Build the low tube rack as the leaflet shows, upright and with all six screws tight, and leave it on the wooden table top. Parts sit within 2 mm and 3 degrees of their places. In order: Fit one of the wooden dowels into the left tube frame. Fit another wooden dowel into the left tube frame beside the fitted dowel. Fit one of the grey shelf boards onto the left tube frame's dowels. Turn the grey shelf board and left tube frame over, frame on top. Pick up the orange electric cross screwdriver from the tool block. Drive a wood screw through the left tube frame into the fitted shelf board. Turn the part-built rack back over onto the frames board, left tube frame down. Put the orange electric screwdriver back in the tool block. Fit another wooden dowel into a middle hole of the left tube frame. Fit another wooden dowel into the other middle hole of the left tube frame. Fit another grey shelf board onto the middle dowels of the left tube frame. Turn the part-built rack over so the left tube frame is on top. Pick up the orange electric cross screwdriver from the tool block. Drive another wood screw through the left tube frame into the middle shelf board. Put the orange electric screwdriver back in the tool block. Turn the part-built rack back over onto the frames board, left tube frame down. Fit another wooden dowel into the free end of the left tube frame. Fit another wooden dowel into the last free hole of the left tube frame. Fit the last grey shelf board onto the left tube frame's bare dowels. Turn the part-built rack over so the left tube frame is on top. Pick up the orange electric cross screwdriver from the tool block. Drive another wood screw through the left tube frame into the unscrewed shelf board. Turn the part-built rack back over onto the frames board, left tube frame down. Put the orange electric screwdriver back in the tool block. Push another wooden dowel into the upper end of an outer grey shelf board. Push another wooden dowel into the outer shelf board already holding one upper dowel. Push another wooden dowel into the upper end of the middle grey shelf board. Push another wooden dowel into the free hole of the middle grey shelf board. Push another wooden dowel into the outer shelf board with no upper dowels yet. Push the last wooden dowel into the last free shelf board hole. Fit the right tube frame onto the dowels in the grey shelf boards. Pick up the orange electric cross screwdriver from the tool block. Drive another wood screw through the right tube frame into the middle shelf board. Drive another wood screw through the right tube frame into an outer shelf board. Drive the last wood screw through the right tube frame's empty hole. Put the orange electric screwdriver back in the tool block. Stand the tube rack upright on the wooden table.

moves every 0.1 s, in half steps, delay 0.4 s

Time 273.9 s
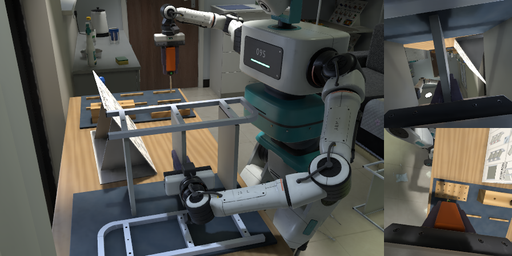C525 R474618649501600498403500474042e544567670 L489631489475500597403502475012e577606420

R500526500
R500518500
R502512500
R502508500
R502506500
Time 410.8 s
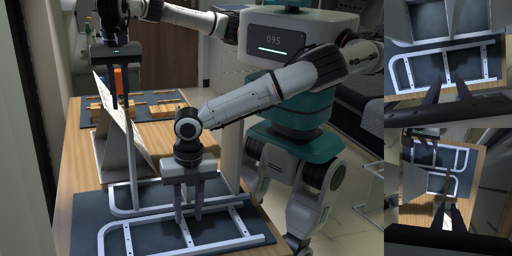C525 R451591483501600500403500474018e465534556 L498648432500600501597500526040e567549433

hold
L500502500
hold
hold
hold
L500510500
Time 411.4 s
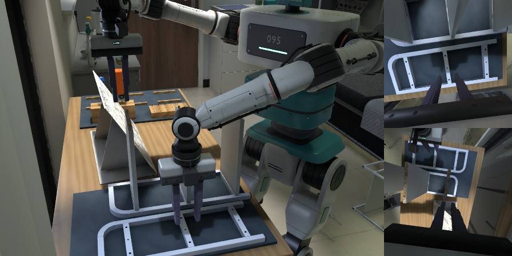C525 R451587483500600500403500474018e465532556 L498648432500600500597500526040e566549433

L500520498
L501532496
L500540498500498500500
L500540498
L500536498
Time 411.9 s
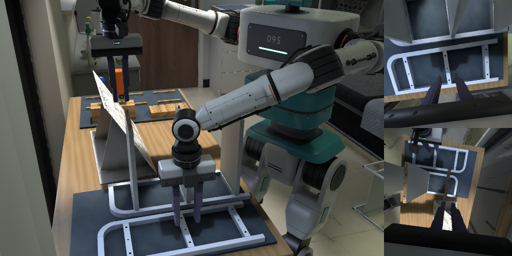C525 R451587483500600500403500474018e465532556 L498650432500600500597500526040e566550433

L500530500e500530500
L500526500e504528499
L500518498e502516500
L498512500e500512502
L500508502e500504502
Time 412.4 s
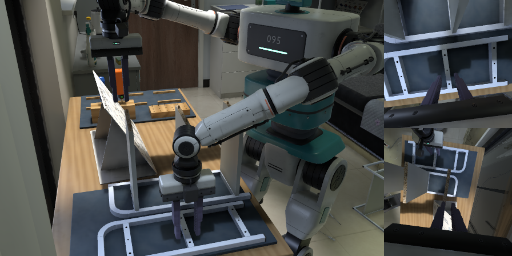C525 R451587483500600500403500474018e465532556 L498660431500600500596500527040e564556435

hold
hold
hold
R500500500500500500522 L500500500498500500460
hold
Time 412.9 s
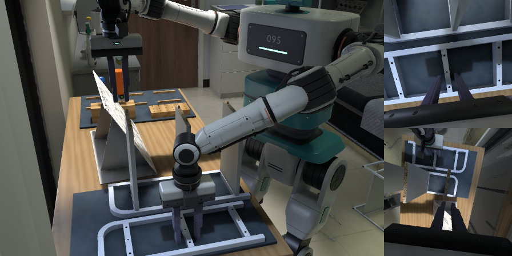C525 R451587483500600500403500474018e465532556 L498663431500600500596500527040e564561435

L500500500500500500500
hold
hold
hold
hold
R502496502493500497500 L500494500
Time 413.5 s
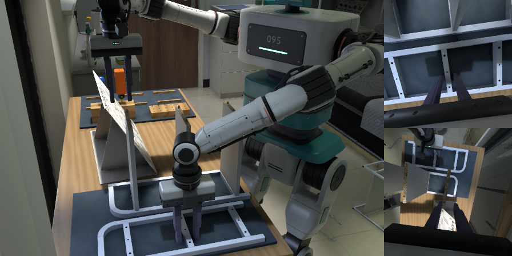C525 R451587483500600500403500474040e465532556 L498663431500600499596500527023e564561435

R504490503485496495500 L500486500
R509480506472492489500 L498472500
R517470507460490484500 L498462500
R520466512453488481500 L501448496506500503500
R526462515449486478500 L507438495515502505500
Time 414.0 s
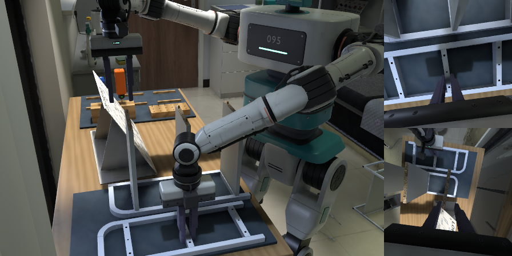C525 R451587483501600498403500474040e465533558 L498663431500600500596500527015e564561435

R532462516450486476500 L512418492529502507500
R535462519450486476500 L515402495541502512500
R541462522450488476500 L513386505550500515500
R547462523450490476500e521538593 L510380520558498517500
R552462524448490476500 L505376538559498519500
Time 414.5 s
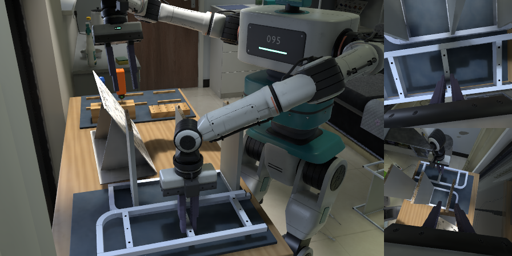C525 R456579486517591462407502464040e460540582 L499652431499600505597500526015e568554431

R557462523448492476500 L501376551559498519500
R562462518448496476500 L496376562557496519500
R563462510448500476500 L491378570556494519500
R561466501451506477500 L490384577552494518500
R554472496460508476500 L485390581550494515500
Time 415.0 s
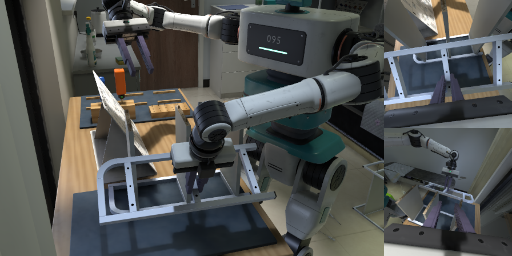C525 R468568492539557428412501453040e465552608 L502622434486585550597501526015e583552421

R538480493471508482500 L480394586548494515500
R522488492482506488500 L479402590548492515500
R511494496491504492500 L478412594548490517500
L478426587544490516500e513536498
L483448568534492513500
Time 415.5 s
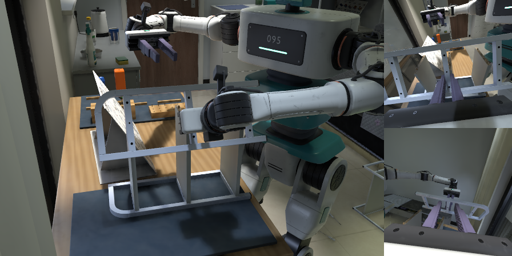C525 R484559494544510411410499455040e475557626 L499589454470546583595503532015e592556417

L490470545523496508500
L496486524513498505500
hold
hold
hold
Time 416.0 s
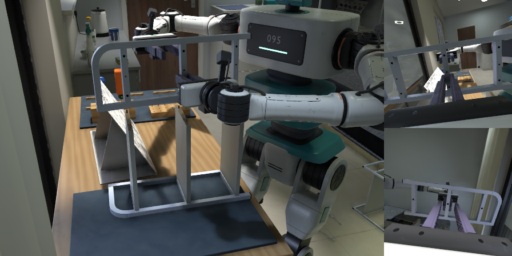C525 R487557493541500409409500459040e476557628 L493567477459506591591501541015e596564416

hold
R506500491
R512498480
R516496468
R520496461500498502500
R522498459
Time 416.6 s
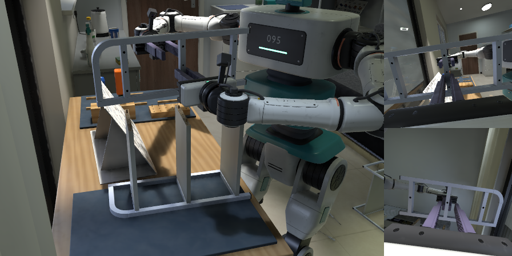C525 R487557493541500409409500459040e476557627 L493566480458500591591500542015e596567417

R520500461
R516498466 L500498500
R513498474
R508500481
R506500489
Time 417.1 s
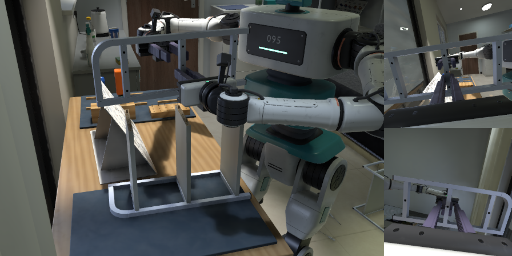C525 R491557484542500409409500458040e471560620 L493566480458500591591500542015e596566417

R503500494
hold
hold
hold
R500500500500500500460
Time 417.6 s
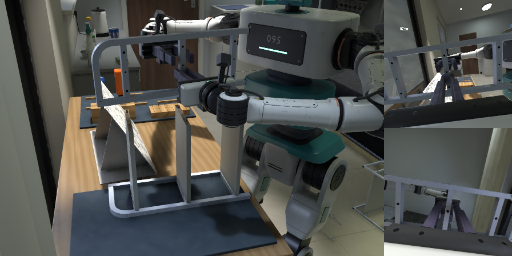C525 R494557477542500409409500458040e467561613 L493566480458500591591500542015e596566417

hold
hold
hold
hold
hold
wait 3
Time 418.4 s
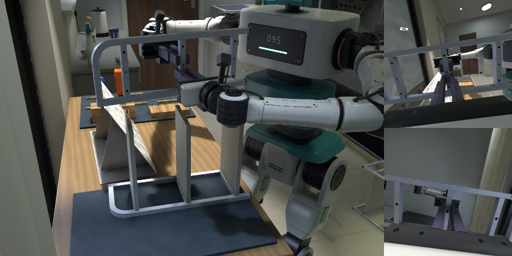C525 R494557477542500409409500458015e467561613 L493566480458500591591500542015e596567417

hold
L500500500500500500525
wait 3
L500500500
hold
L503500496
L506500489
L510500478
L516500466
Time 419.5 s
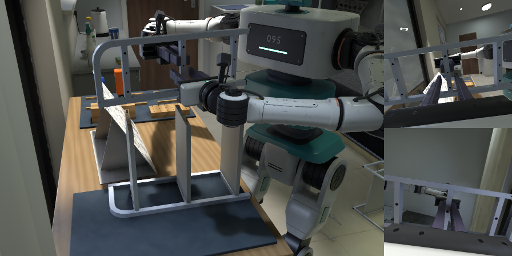C525 R495557477542500409409500458015e467561613 L493566480458500591591500542040e596566417

L520510457
L519524451500498500500
R500498502504498503500 L516548448
R497500506509496506500 L512576449500496500500
R492506509519492510500 L508596449500494500500
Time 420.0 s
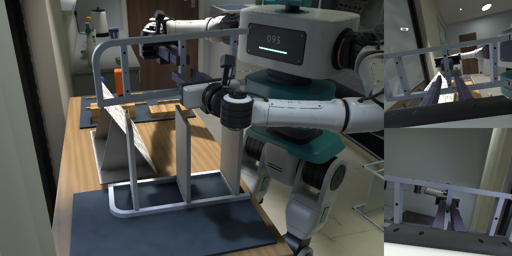C525 R495557477542500409409500458015e467561613 L495566475458500591591500542040e598566416

R490514510530490516500e494454487 L506606448498494500500e501524506
R488522508539490521500 L505608450498494500500e493540513
R489528506546494525500 L505600452498492502500
R491536502548500527500 L505586462500494500500
R496540497548504527500 L503560472500496500500
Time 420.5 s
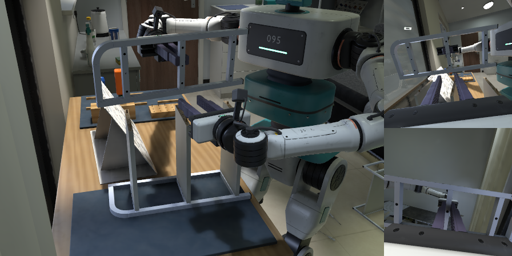C525 R494558478545510411411500454015e467557613 L499582461455500589589500545040e602573416

R499542494548504527500 L501534486
R502544490548506527500 L501512494
R504544491546508527500
R507544493546510527500
R509544496548512525500e525428399 L500500500
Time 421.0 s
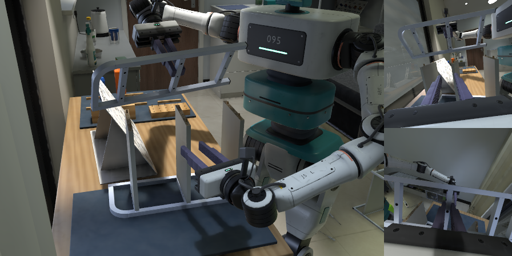C525 R491567479541556428412502452015e464541602 L500606449450500587587500550040e599583420

R509544498548512525500e534434392
R510542502547512521500e538452395
R511540506543514518500e541468402
R509532508536512513500e535480421
R507520507525508509500
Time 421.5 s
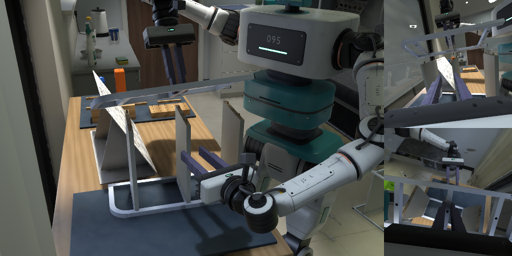C525 R492580477517591462408501461015e466522577 L500608449450500587587501550040e598584421

R505510507513506505500
hold
hold
hold
hold
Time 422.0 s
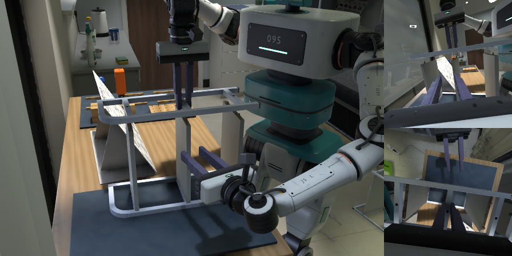C525 R495590478501600498404500472015e476514552 L500608448450500587587501550040e598584421

R500498500
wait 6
R500496500
hold
hold
hold
R500500502
R500502502
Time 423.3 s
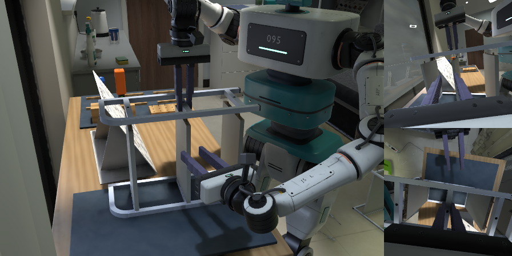C525 R495591479500600499404500473015e476514551 L500608449450500587587501550040e598584421

R497506504500502500500
R497508504
R497510504
R498510502
R500510502
R500512500502502502500
R500516500
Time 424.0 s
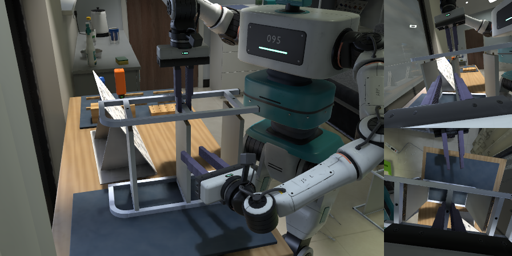C525 R494592479501600499403500474015e475515552 L500608449450500587587501550040e598584421

R500520500
R500524500
R500532500
R500532500
R500532500
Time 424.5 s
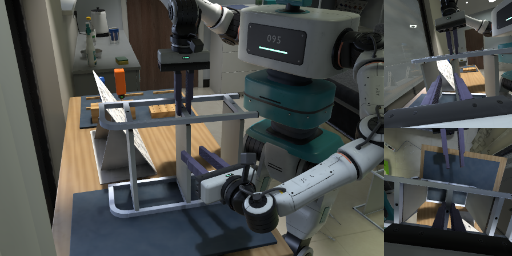C525 R494596480499600500403499475015e475516551 L500608449450500587587501550040e598584421

R500524500
R500516500
R500510500
R500506500
hold
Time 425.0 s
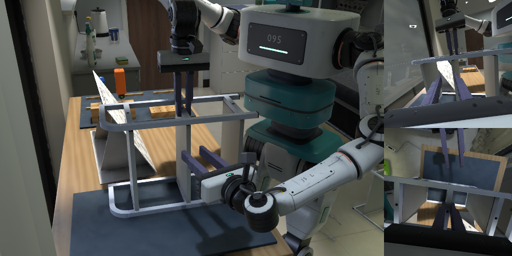C525 R494596480499600500403499475015e475516551 L501608449450500587587501550040e598584421

R500504498
hold
hold
hold
R500500500
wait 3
R500500498500500500540
R500500500500500500540
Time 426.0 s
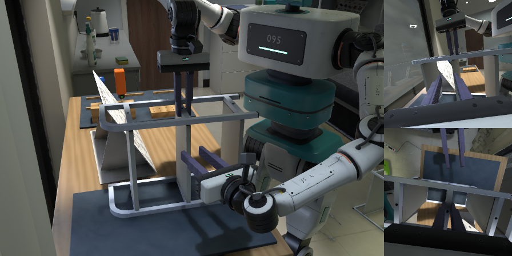C525 R494596480499600500403499475015e475516551 L500608449450500587587501550040e598584421

R500500500500500500540
R500500500500500500540
R500500500500500500540
R500500500500500500529
hold
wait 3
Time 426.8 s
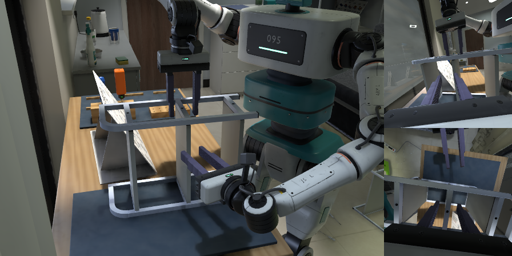C525 R494596480499600500403499475055e475516551 L500608449450500587587501550040e598584421

R500498500
R500494500
R500484500
R500468500
R493456503496498499500
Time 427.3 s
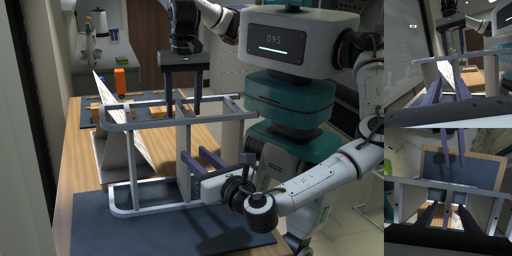C525 R494596480499600500403499475065e475516551 L500608449450500587587501550040e598584421

R480450508488494498500
R464448520479490494500
R443450534465486491500
R432454548455484492500
R431460562452486495500e474558670
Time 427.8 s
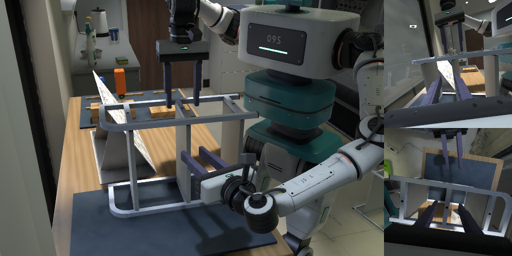C525 R493588480500600497404499474065e475514553 L500608448450500587587501550040e598584421

R433466573453492499500
R442474583455496502500
R448480592458502504500
R453486597462508507500
R458492602468510506500
